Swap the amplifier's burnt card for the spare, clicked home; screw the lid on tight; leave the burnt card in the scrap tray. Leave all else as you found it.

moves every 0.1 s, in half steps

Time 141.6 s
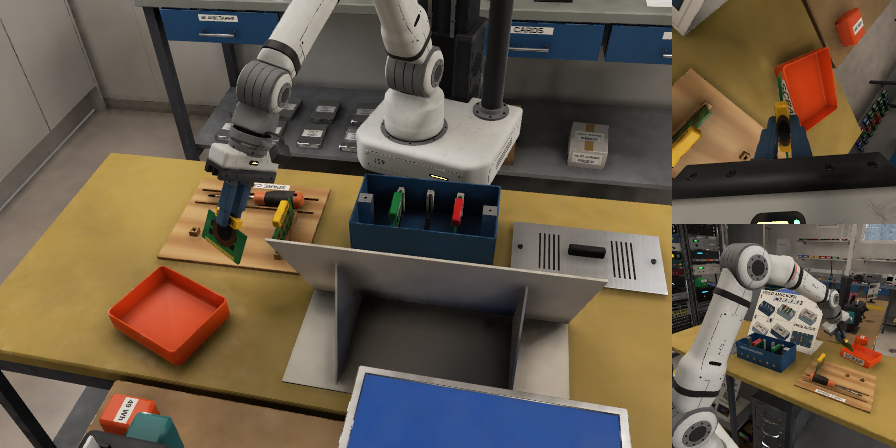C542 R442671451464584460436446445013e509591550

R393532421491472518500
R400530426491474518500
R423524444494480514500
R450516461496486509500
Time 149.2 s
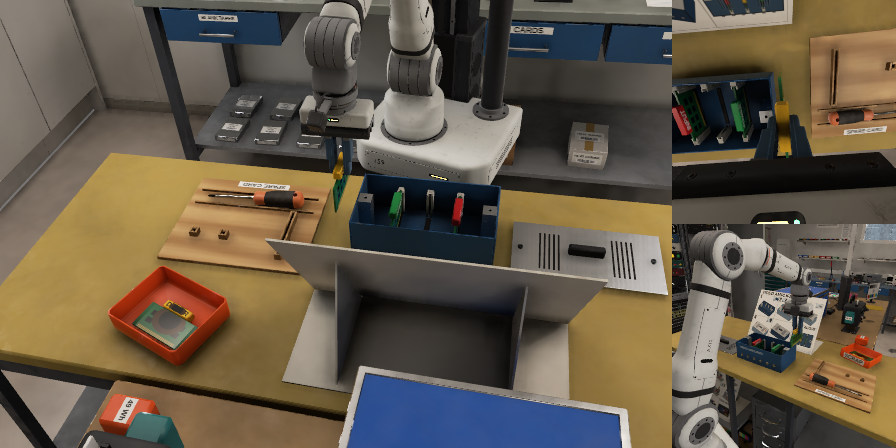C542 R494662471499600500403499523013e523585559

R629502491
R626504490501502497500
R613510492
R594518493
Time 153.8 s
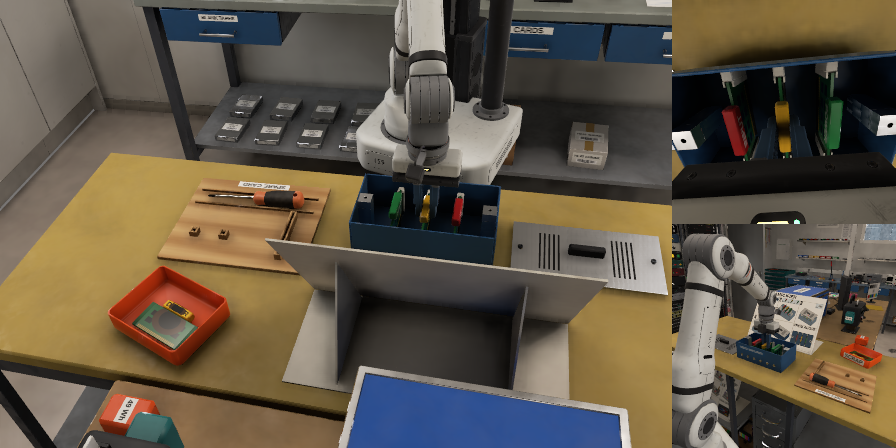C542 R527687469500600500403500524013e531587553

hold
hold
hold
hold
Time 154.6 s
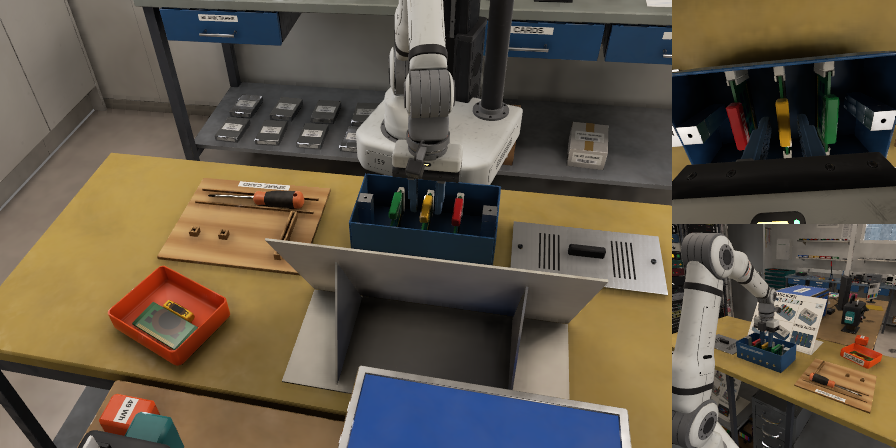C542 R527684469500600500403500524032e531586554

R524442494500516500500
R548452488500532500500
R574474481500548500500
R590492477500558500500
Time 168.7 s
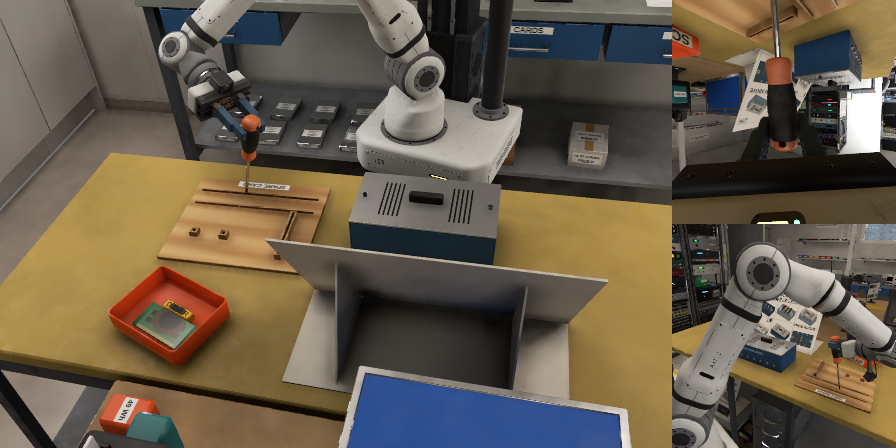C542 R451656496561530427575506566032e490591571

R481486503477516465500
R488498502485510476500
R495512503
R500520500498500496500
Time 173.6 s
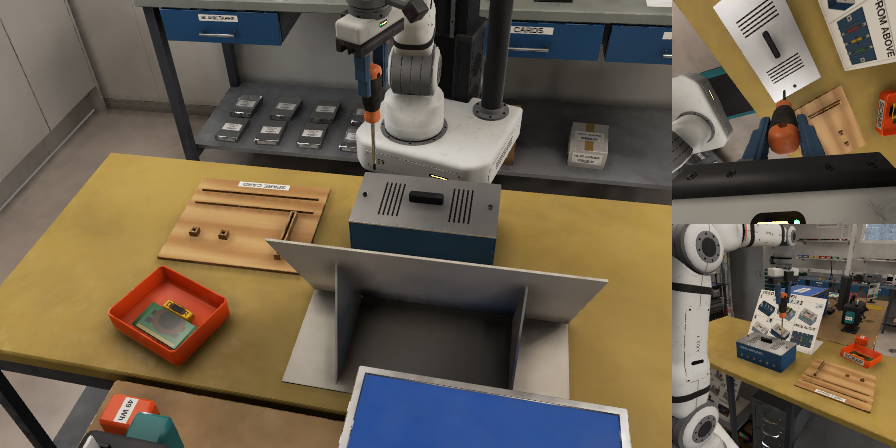C542 R509629480499600500445500416031e529581570

R607500459499388498500
R607500459499386498500
R607500459500386500500
R607500459500388500500
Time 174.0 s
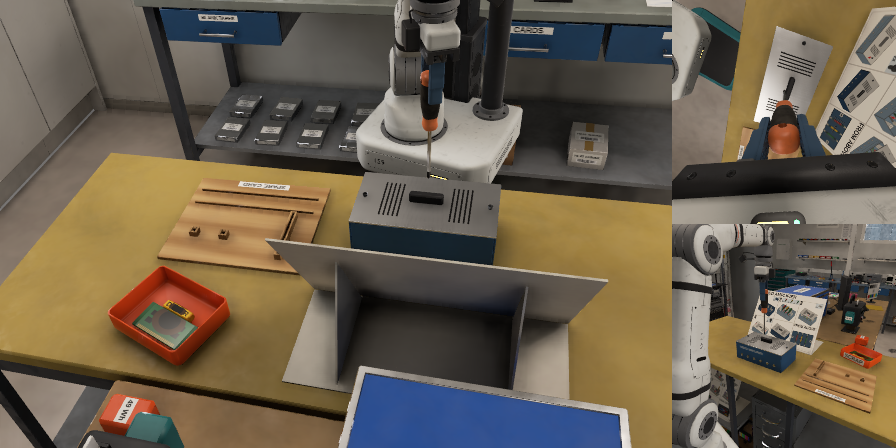C542 R531629472499600500524500403031e533583564

R604500461500392500500
R597500465499398498500
R574500472499422498500
R549500481500448500500
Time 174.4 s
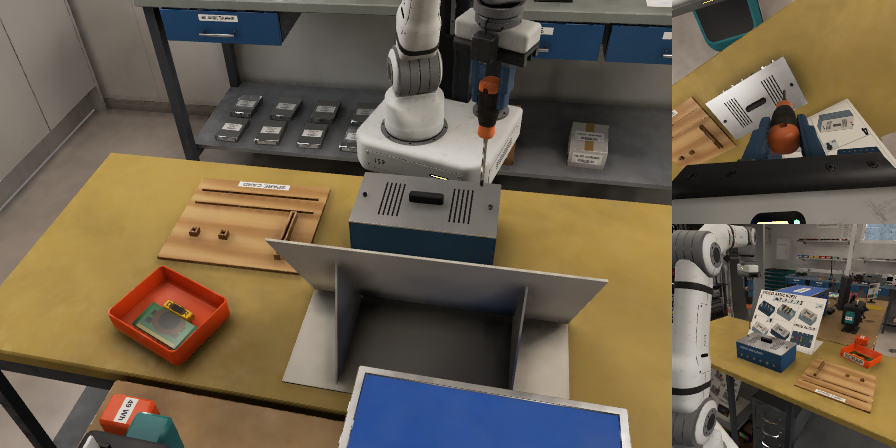C542 R551629465499600500581500442031e538585556

R524500490500474500500
hold
hold
R498498501
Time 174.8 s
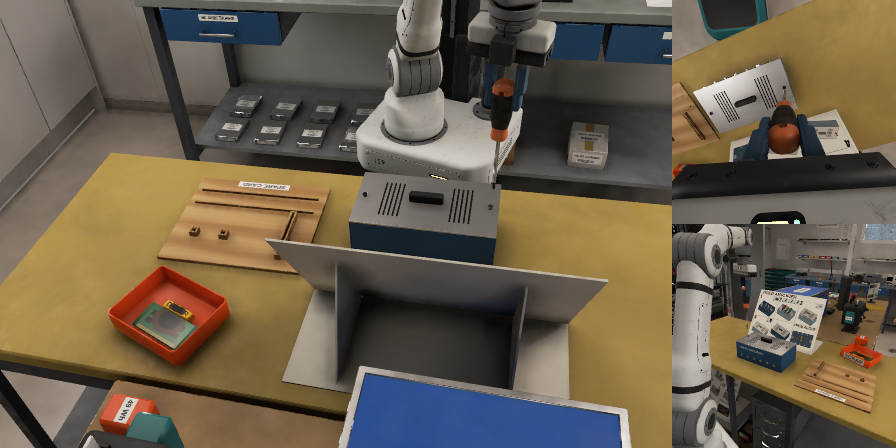C542 R554629463499600500588500452031e539586554

hold
hold
R497512499
R496526497
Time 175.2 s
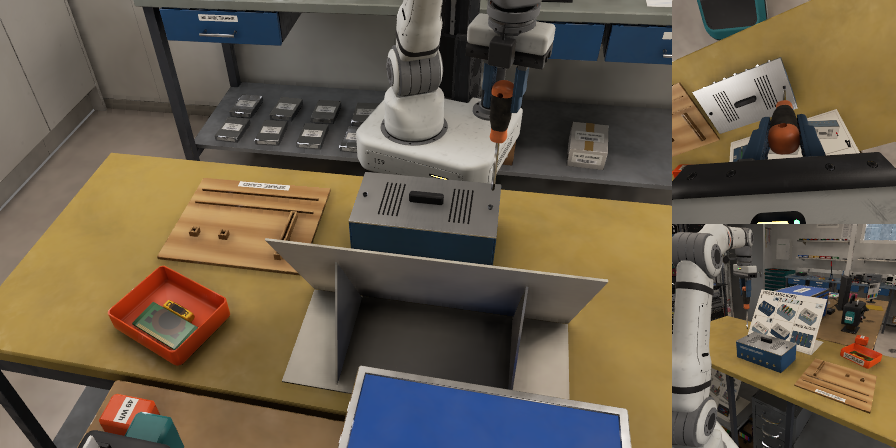C542 R554630463499600500588500452031e539586554

R496536497
R499536498
R500528500
R500518500
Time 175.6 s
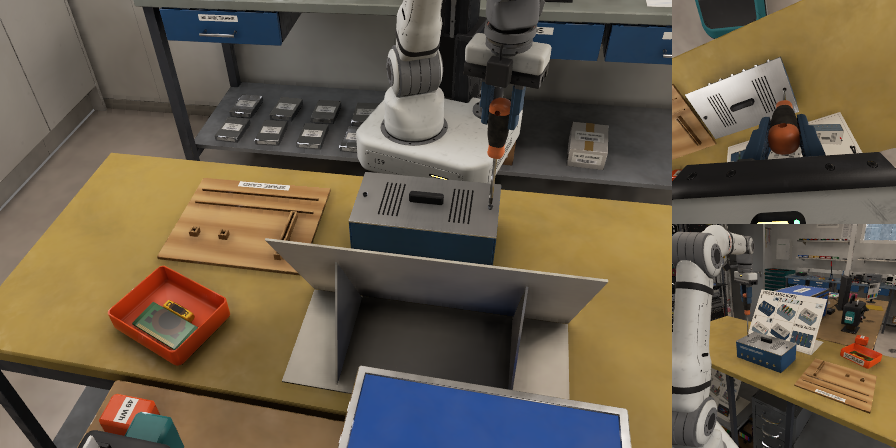C542 R554637463499600500587500452031e539586555

R500512500
R498512501500508500500
R498508501500548500500
R500506500502594499500
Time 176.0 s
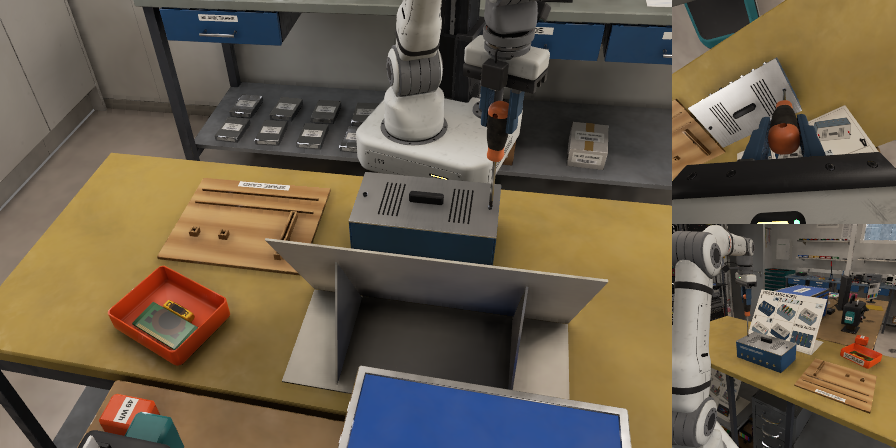C542 R554638463500600499574499433031e538586555

R500506500502618499500
R500506500502624499500
R500506500502626499500
R500506500502626499500
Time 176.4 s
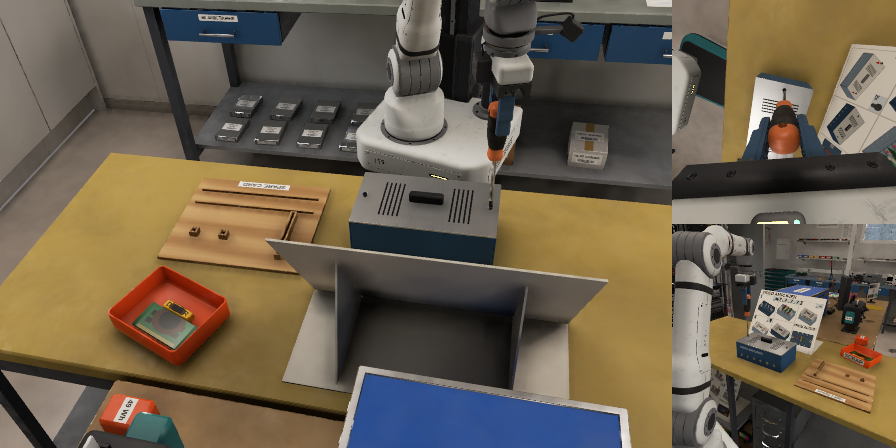C542 R554638463500600499495499400031e538586555

R500506500502624499500
R500506500502624499500
R500506500502624499500
R500506500502624499500
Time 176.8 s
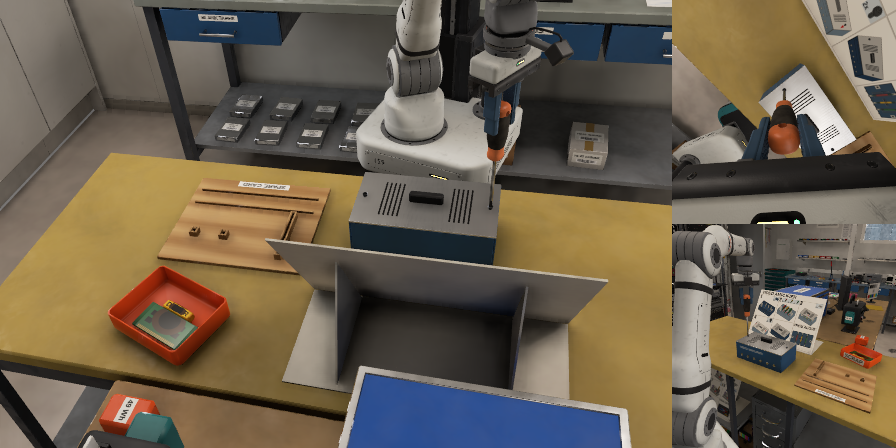C542 R554638463500600499419500441031e538586555

R500506500502624499500
R499506498504626498500
R499506498504626498500
R500506500502624499500
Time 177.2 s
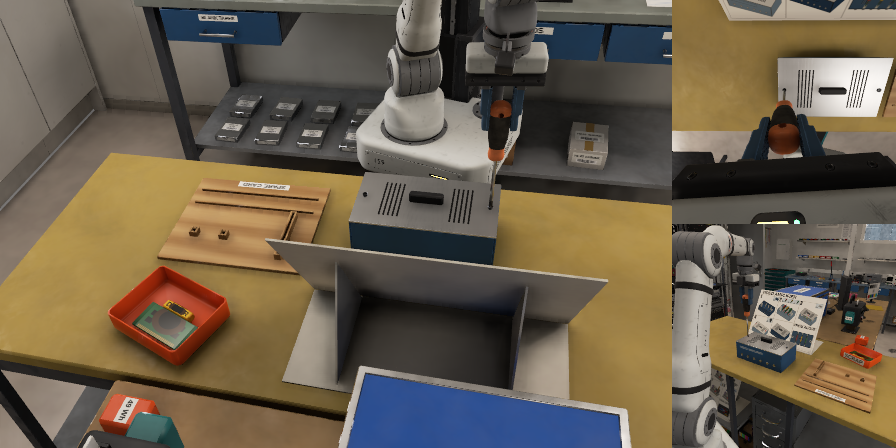C542 R554638463501600499404501527031e538586555

R501506502503624501500
R500506500502624499500
R500506500504626498500
R500506500502626499500
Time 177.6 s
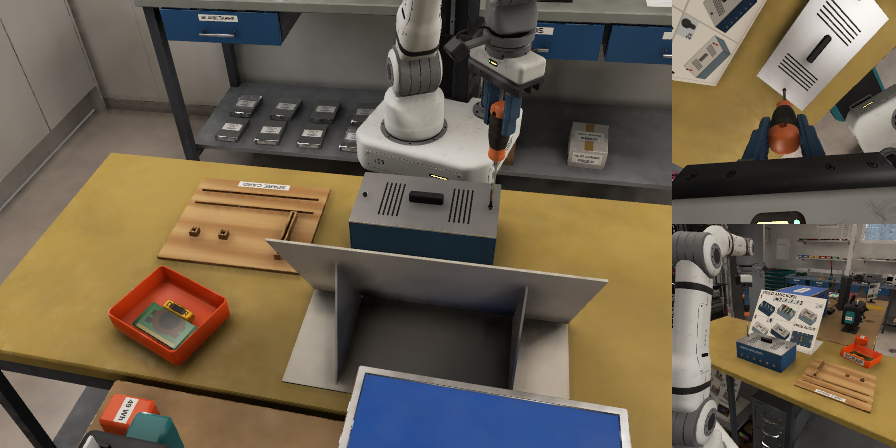C542 R554638463500600499461501592031e538586555

R500506500502624499500
R500506500502624499500
R500506500502624499500
R500506500502616499500
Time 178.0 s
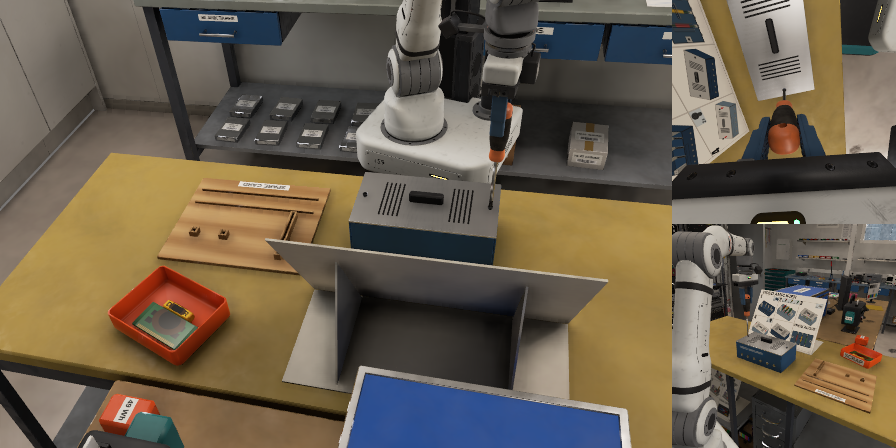C542 R554638463500600499546501589031e538586555

R500498500502576499500
R500490500502522499500
R500488500500456500500
R501492502500406500500
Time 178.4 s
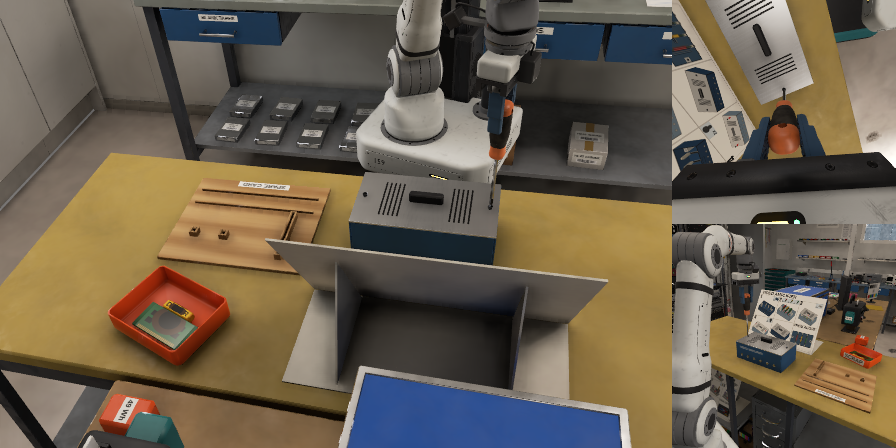C542 R554637463500600500545500589031e538586554

R500498500500384500500
R500500500500378500500
R500500500500376500500
R501498502500378500500
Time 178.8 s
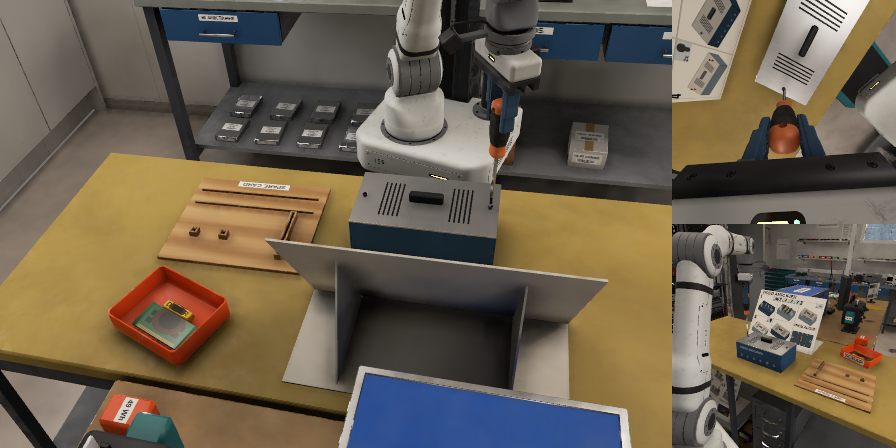C542 R554637463500600500460500591031e538586554

R500500500501378502500
R500500500498376501500
R501500502498376501500
R499498503500378500500
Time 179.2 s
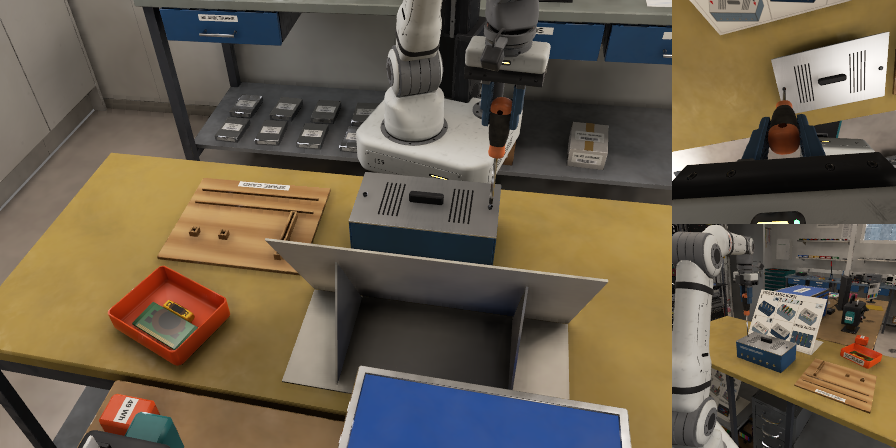C542 R554637463500600500407500537031e538586555

R500498500501378502500
R500500500500376500500
R500500500498376501500
R498500501498376501500
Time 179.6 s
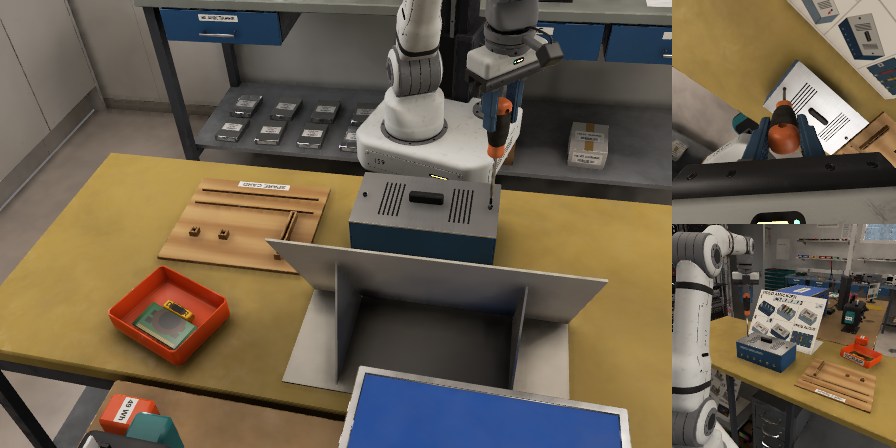C542 R554637463500600500419500441031e538586555

R498500501499378503500
R500500500501378502500
R501498502500376500500
R500500500500376500500
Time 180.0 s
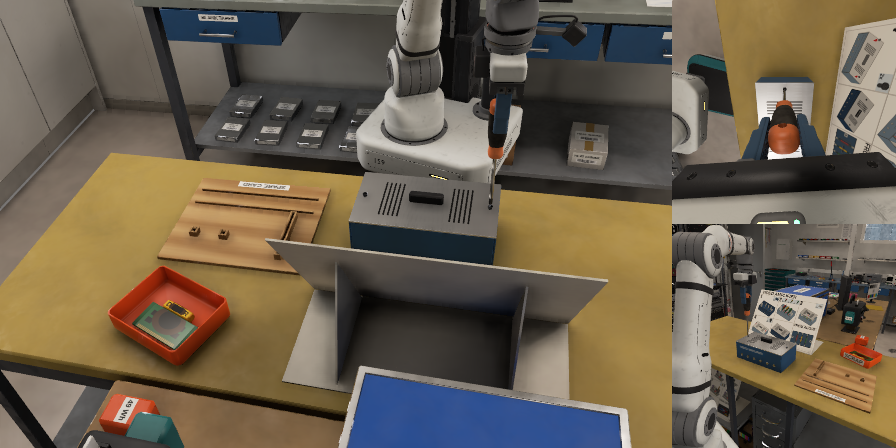C542 R554637463500600500496500400031e538586555

R498500501498376501500
R500500500498378501500
R500498500500378500500
R500500500500384500500
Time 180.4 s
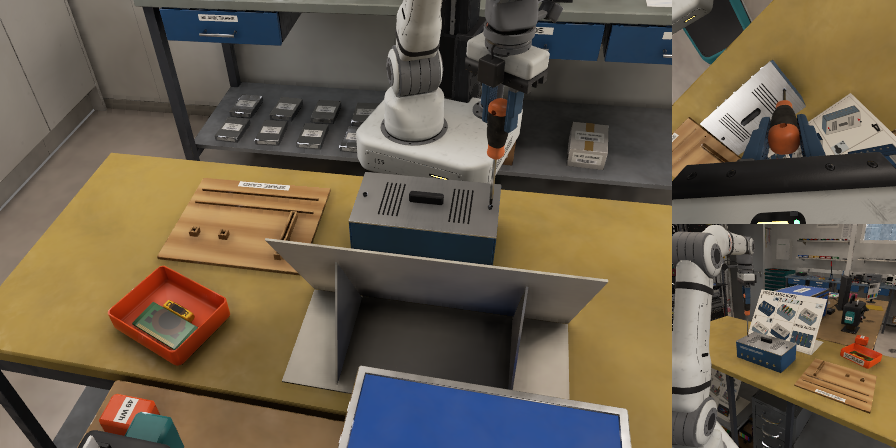C542 R554637463500600500575500433031e538586555

R500508500500426500500
R500514500500472500500
R500510500
hold
R500508500
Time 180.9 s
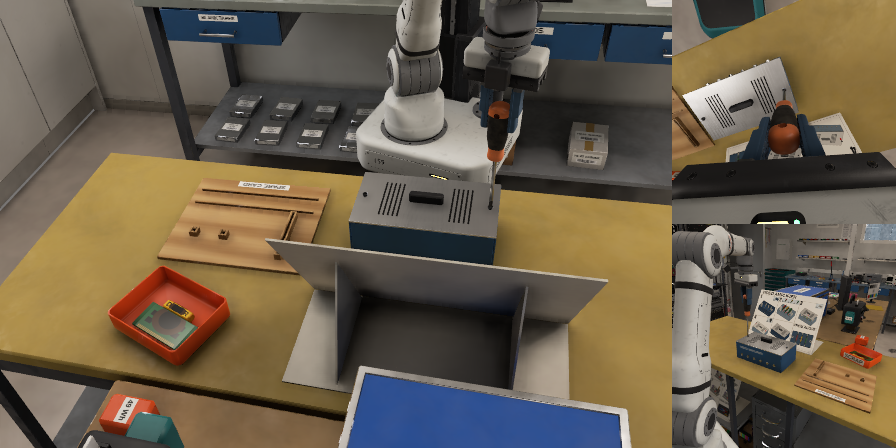C542 R554638463500600499588500452031e538586555

hold
R500508500500508500500
R500508500502550499500
R502508499502596499500
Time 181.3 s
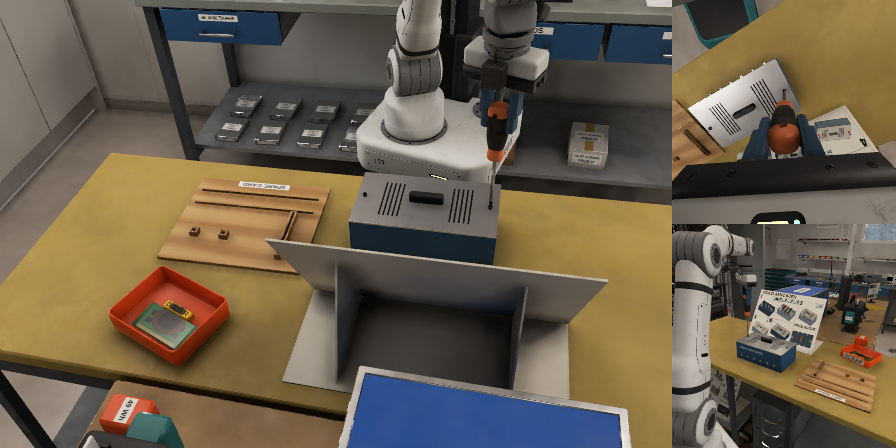C542 R554639463500600499574499433031e538586555

R502506499502620499500
R500506500502624499500
R500506500502624499500
R500506500502626499500
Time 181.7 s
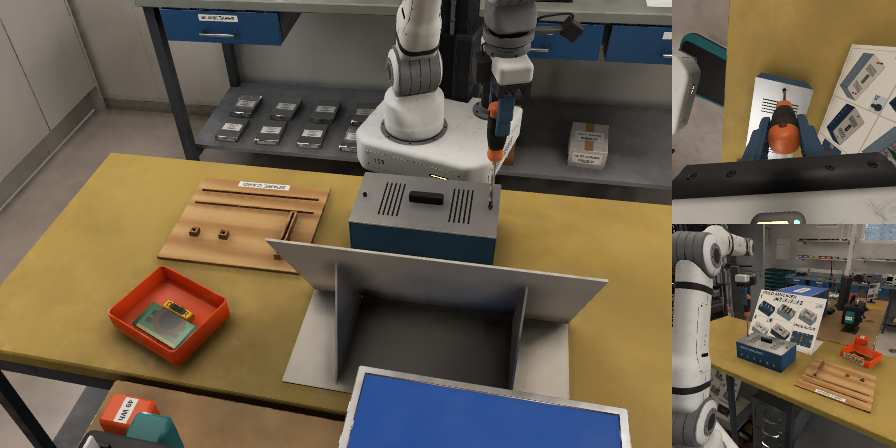C542 R554639463500600499495499400031e538586555

R500506500502626499500
R500506500502626499500
R500506500502624499500
R502506499502624499500
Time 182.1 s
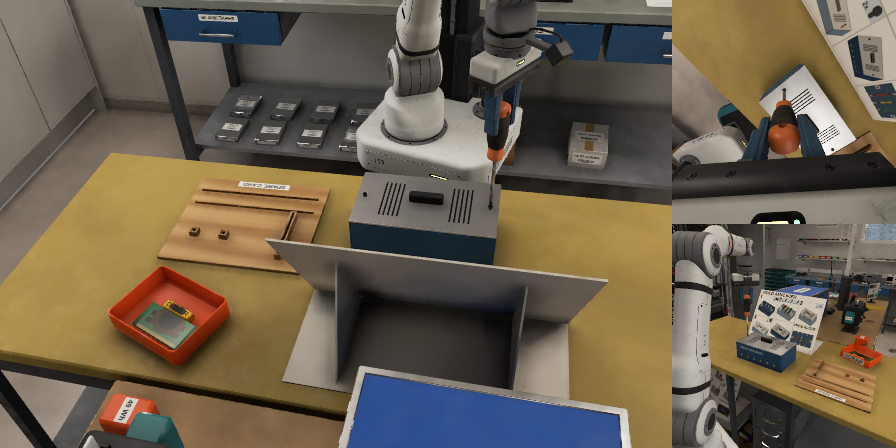C542 R554639463500600499419499441031e538586555

R500506500502626499500
R499506498504626498500
R499506498504626498500
R500506500502626499500
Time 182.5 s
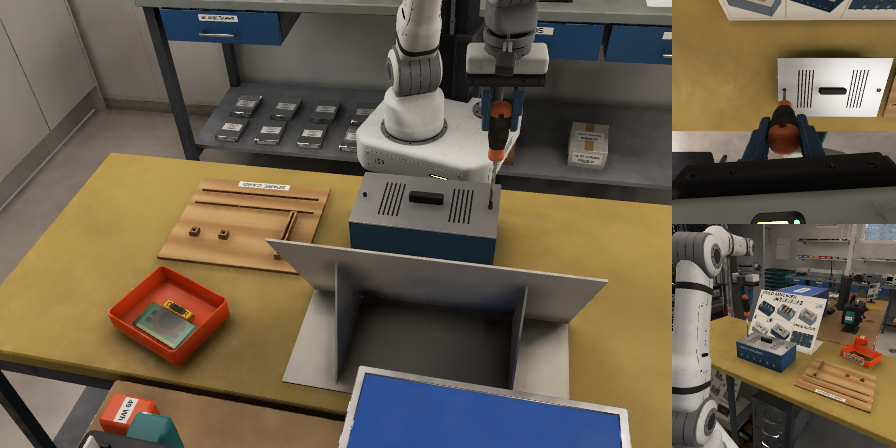C542 R554639463500600499404500527031e538586555

R501506502502624499500
R500506500502624499500
R499506498504626498500
R500506500502626499500
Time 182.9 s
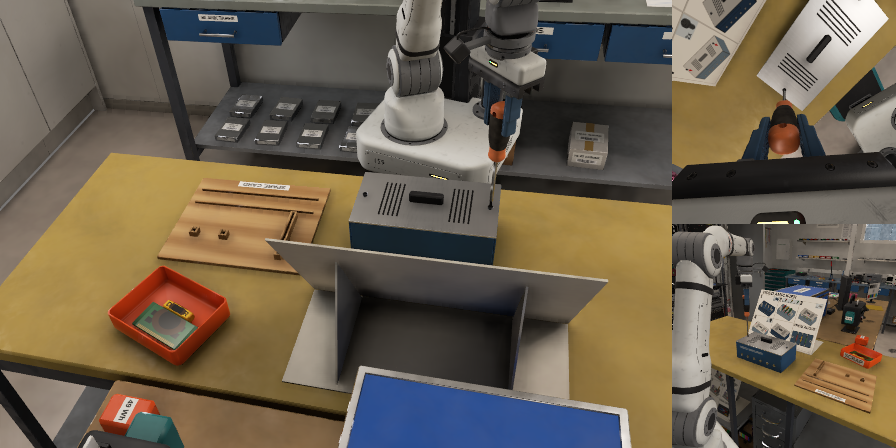C542 R554639462500600499461500592031e538586555

R500506500502626499500
R500506500502624499500
R500506500502624499500
R500504500502618499500
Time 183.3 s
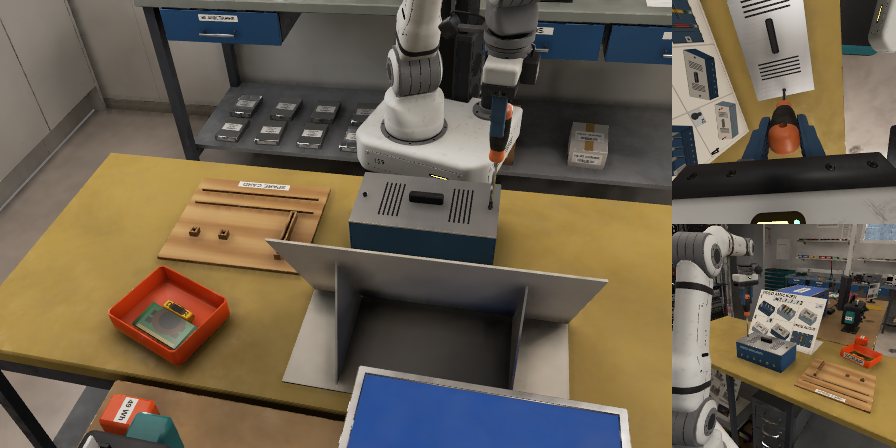C542 R554639463500600499546501589031e538586555

R500500500502576499500
R500494500502522499500
R501492502500458500500
R501492502500406500500
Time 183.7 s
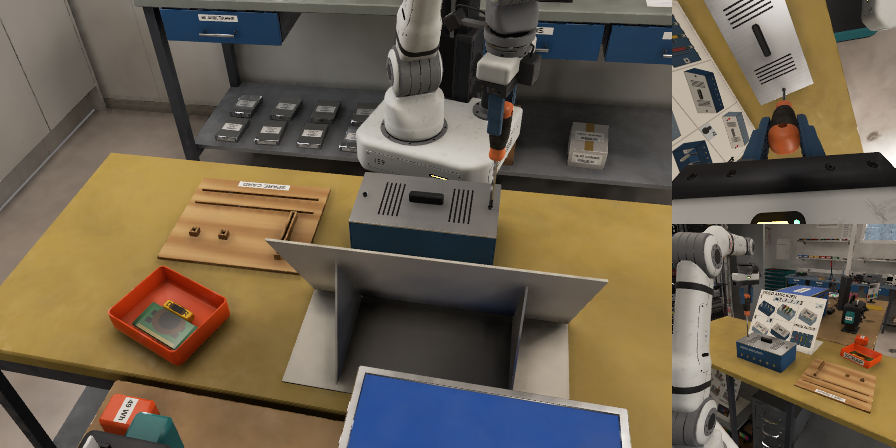C542 R554638463500600500554500584031e538586554

R500496500500382500500
R500500500500378500500
R500500500500378500500
R501498502498376501500
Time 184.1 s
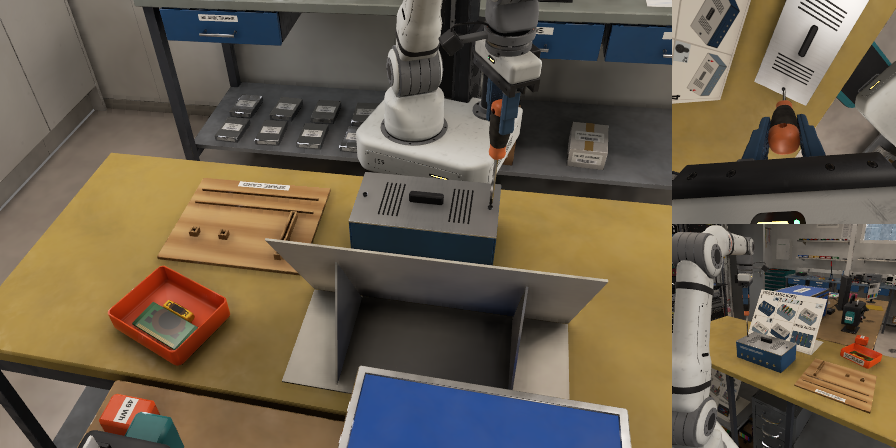C542 R554638463500600500471500596031e538586554

R500500500498376501500
R501500502500378500500
R500500500501378502500
R500500500501376502500
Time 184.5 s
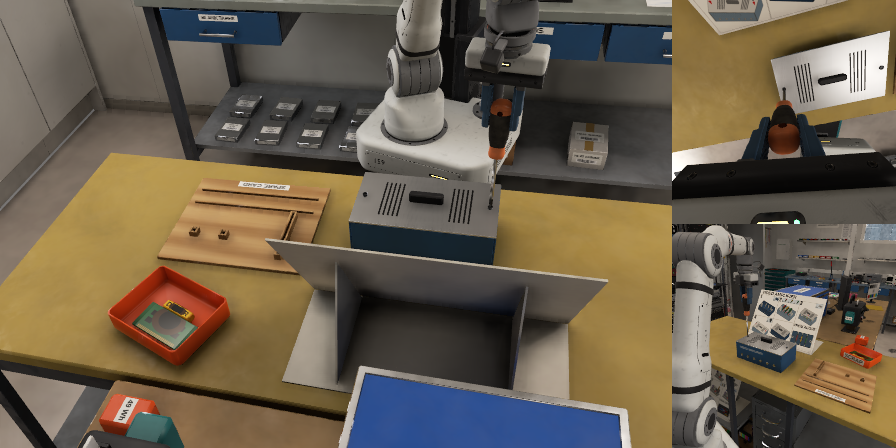C542 R554638463500600500404500526031e538586554

R501498502500376500500
R501498502500376500500
R498500501498378501500
R498500501498378501500
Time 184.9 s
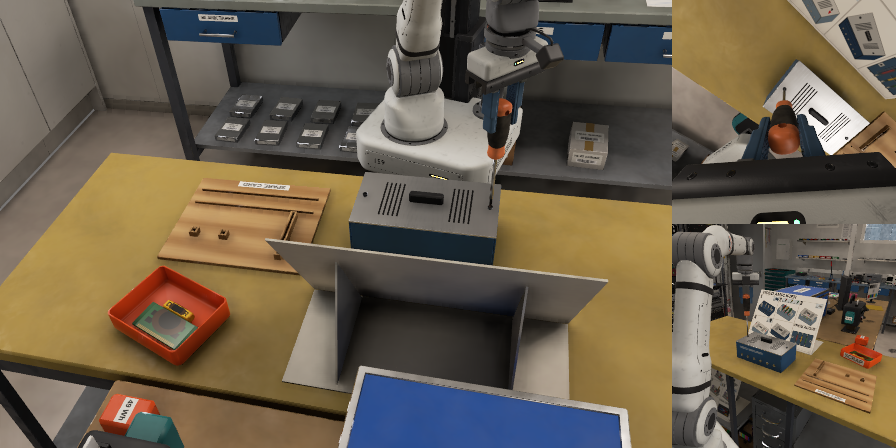C542 R554638463500600500413500451031e538586555

R498500501500376500500
R500500500501376502500
R500500500498376501500
R500498500498376501500
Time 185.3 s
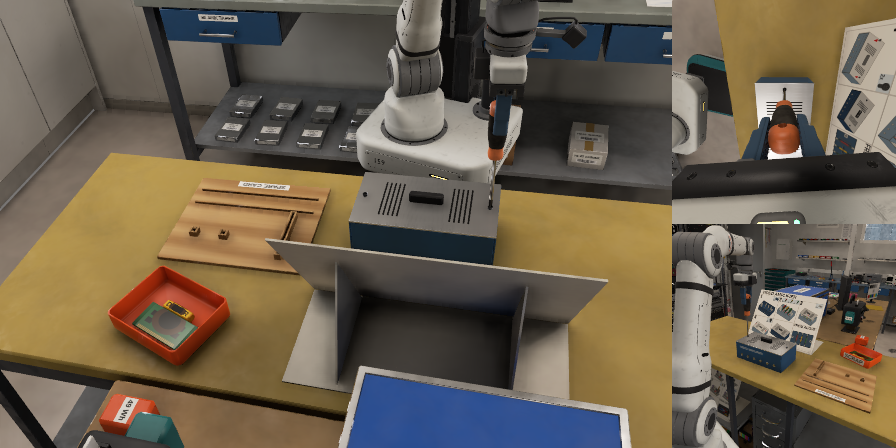C542 R554638463500600500496500400031e538586555

R498498501500378500500
R500500500500378500500
R500500500498376501500
R500500500498384501500
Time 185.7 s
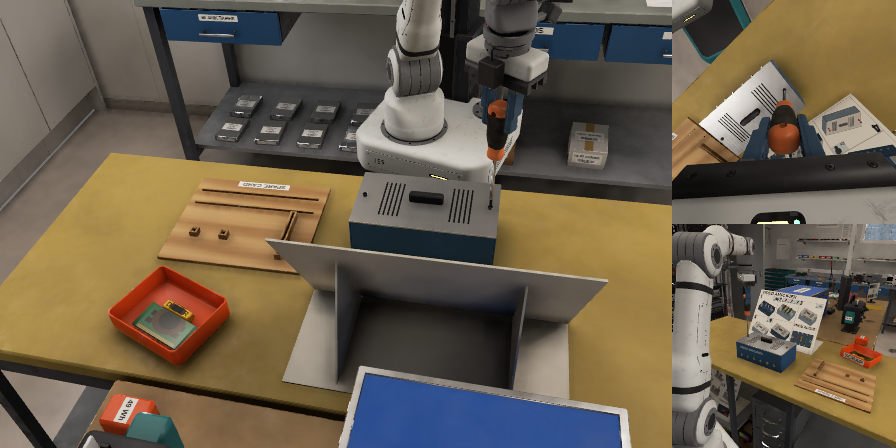C542 R554638463500600500575500434031e538586555

R500506500500426500500
R500512500500480500500
R500508500500546500500
R500508500502596499500
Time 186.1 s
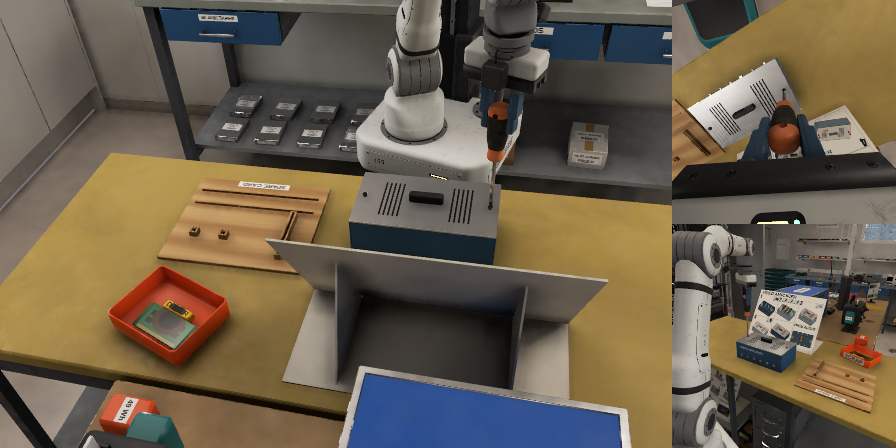C542 R554639463500600499574499433031e538586555

R500506500502618499500
R500506500502624499500
R500506500502626499500
R500506500502626499500
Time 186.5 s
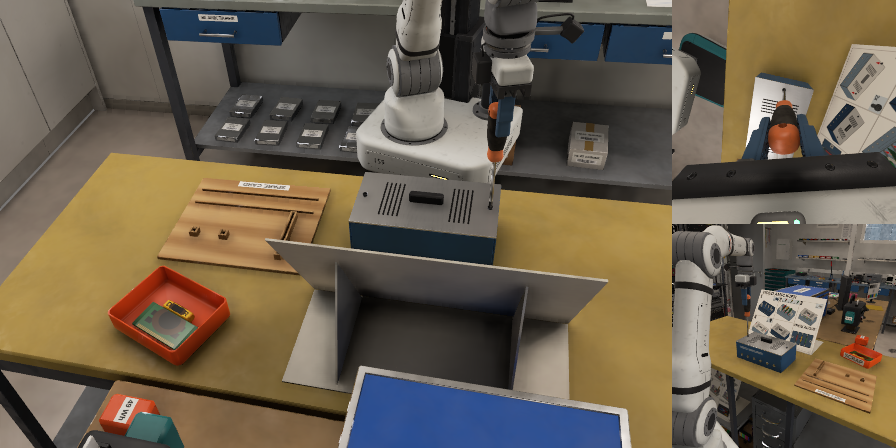C542 R554639463500600499495499400031e538586555

R500506500502626499500
R502506499502626499500
R502506499502626499500
R500506500502624499500
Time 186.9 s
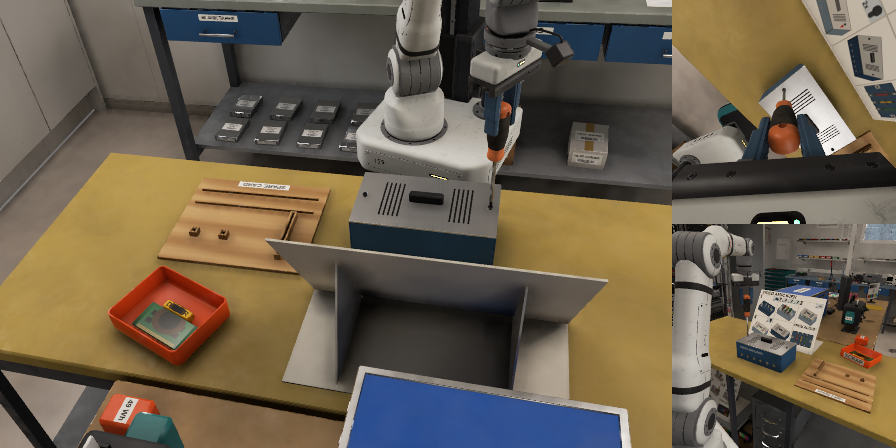C542 R554639463500600499426499433031e538586555

R500506500502624499500
R500506500504626498500
R500506500502626499500
R500506500502626499500
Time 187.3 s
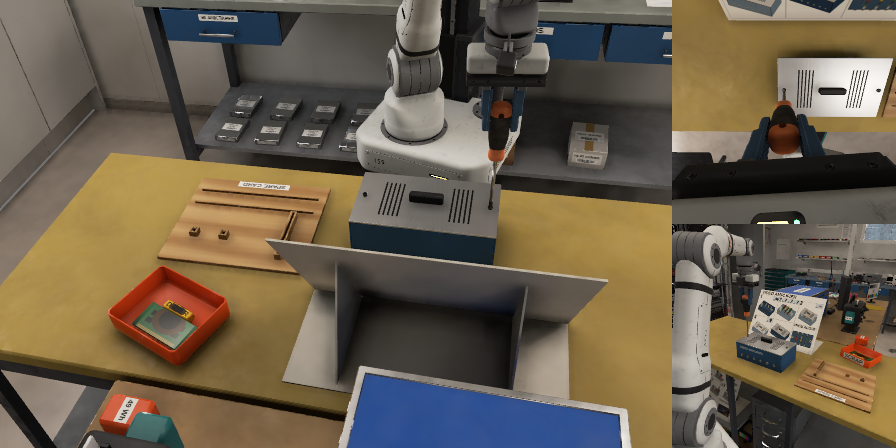C542 R554639463500600499404500526031e538586555

R500506500502626499500
R499506498502626499500
R500506500502626499500
R500506500501626497500
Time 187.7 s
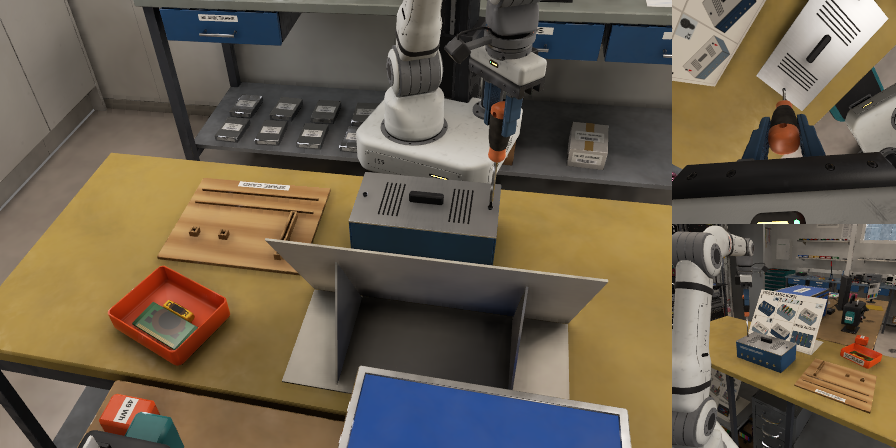C542 R554639463500600499461501592031e538586555

R500506500501624497500
R500506500502624499500
R500506500502626499500
R500504500502618499500
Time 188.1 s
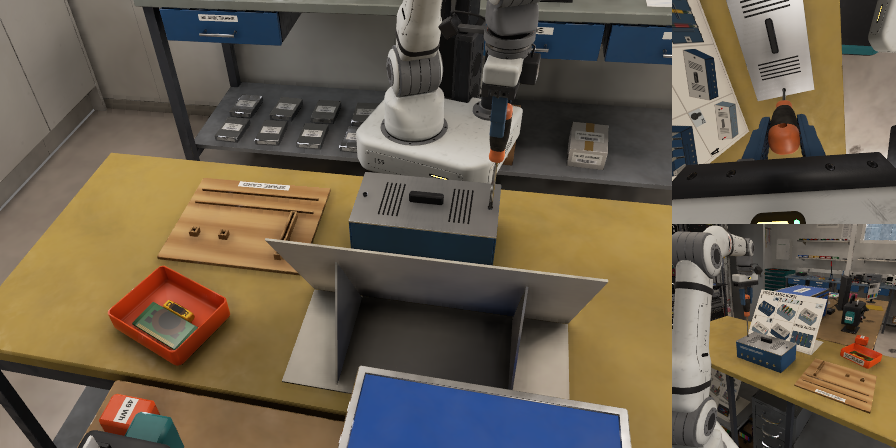C542 R554639463500600499536501593031e538586555

R500498500502576499500
R500494500502530499500
R500492500
R499494503500502500500
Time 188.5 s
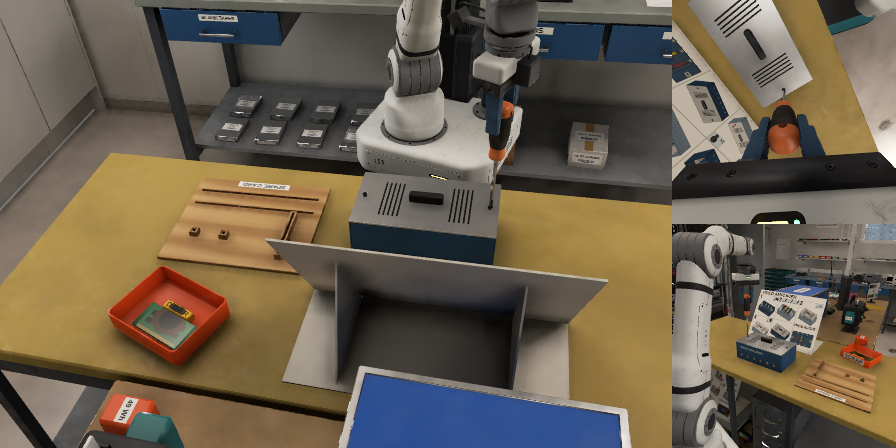C542 R554638463500600500565500576031e538586554

R500498500
hold
R500500500500492500500
R500498500500450500500
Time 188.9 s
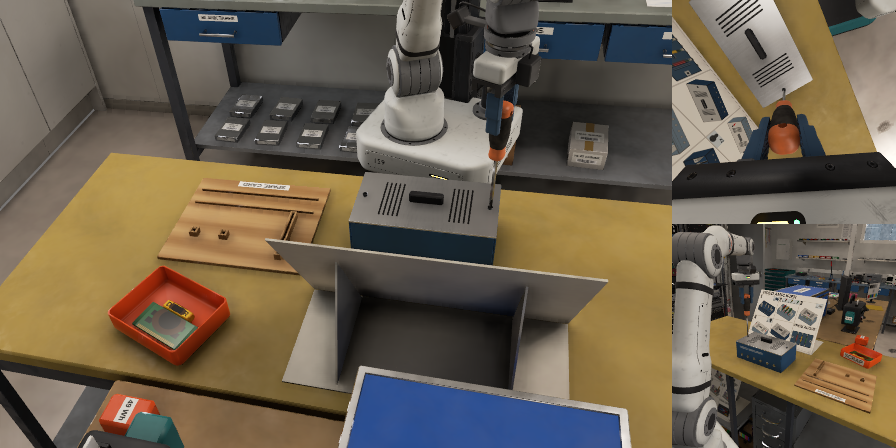C542 R554638463500600500561500579031e538586554

R500498500500404500500
R500498500500382500500
R500500500500378500500
R500500500500378500500
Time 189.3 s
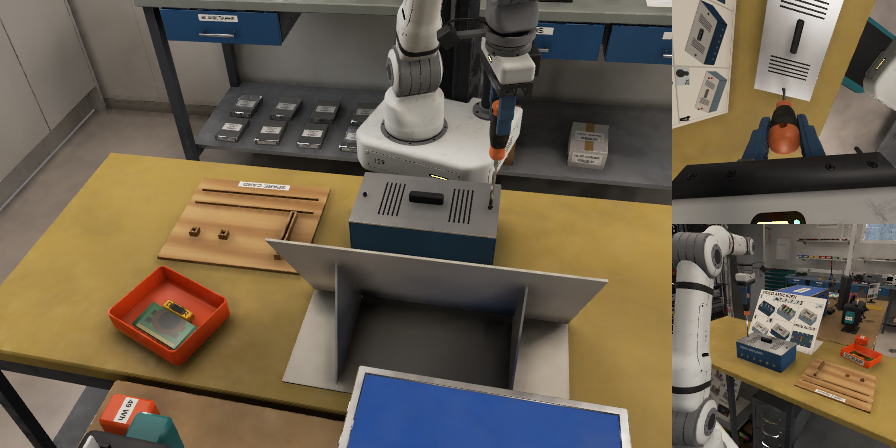C542 R554638463500600500481500598031e538586554

R501500502500378500500
R501500502498376501500
R501498502498376501500
R500498500500378500500
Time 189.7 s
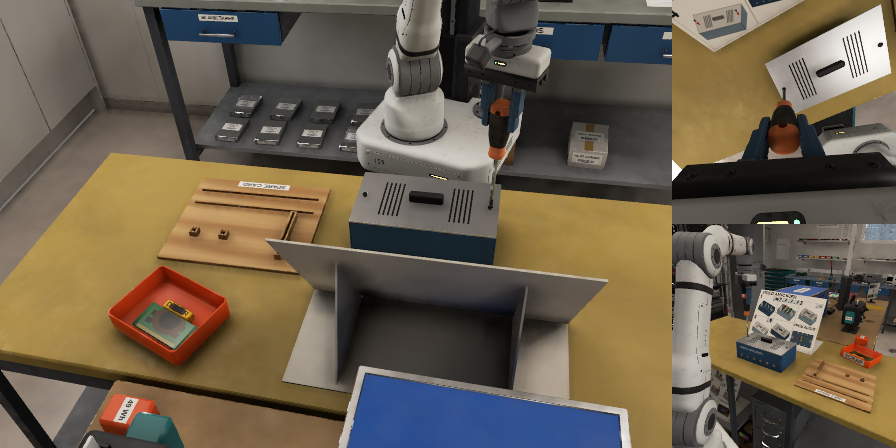C542 R554638463500600500412500547031e538586555

R500500500501378502500
R500500500501376502500
R501500502500376500500
R500500500500376500500
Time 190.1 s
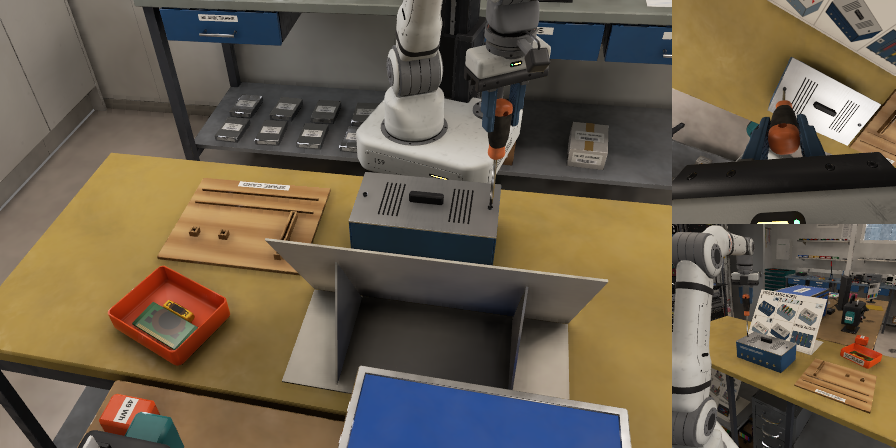C542 R554638463500600500408500460031e539586554

R498500501498378501500
R498498501498378501500
R499498503500376500500
R500500500500376500500
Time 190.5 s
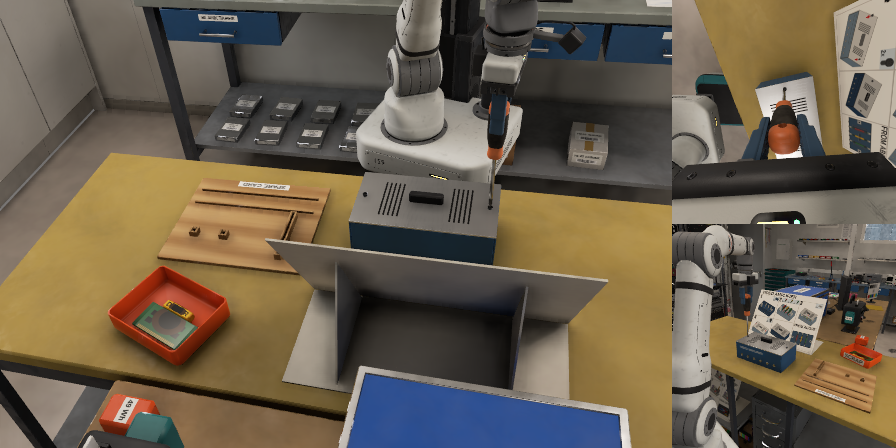C542 R554638463500600500474500404031e538586555

R500500500498376501500
R500500500498378501500
R500498500499378503500
R499500498501376502500
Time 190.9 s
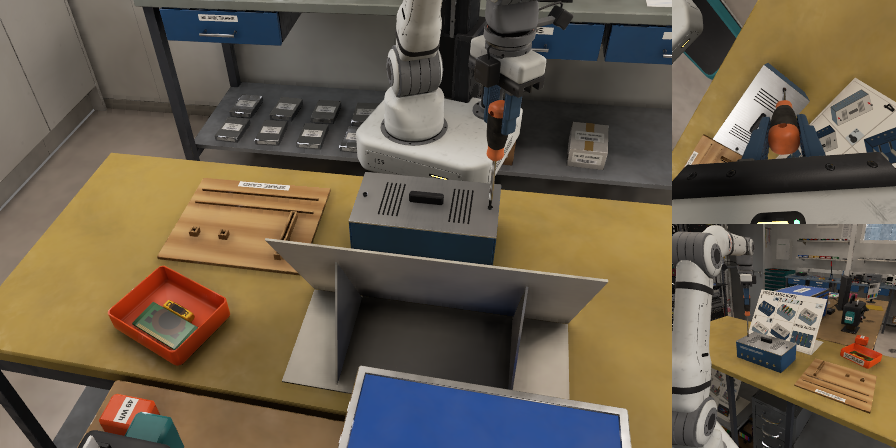C542 R554638463500600500558500419031e538586555

R500500500500384500500
R498506501500426500500
R498510501500480500500
R500508500500546500500
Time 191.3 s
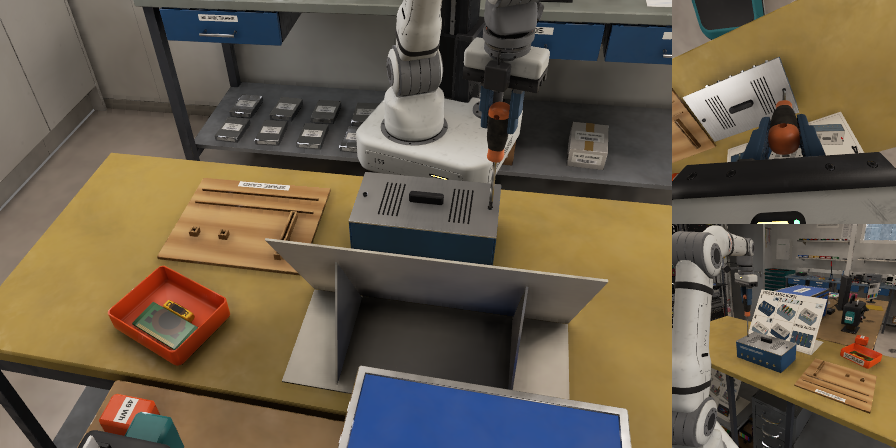C542 R554639463500600499585499447031e538586555

R500508500502596499500
R500506500502618499500
R501506502502624499500
R500506500502626499500
